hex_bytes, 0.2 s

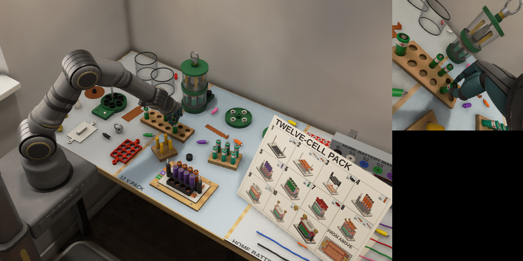R -75 1139 1233, 0 100 0, 57 0 82, 6, tips 13 26 104, 13 52 106, 6 36 56. Base. Camera 2029, 0 69 72, 100 0 0

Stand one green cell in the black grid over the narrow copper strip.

7FB7FA6BA800800800FFF8008008008008008008018017ED800800800
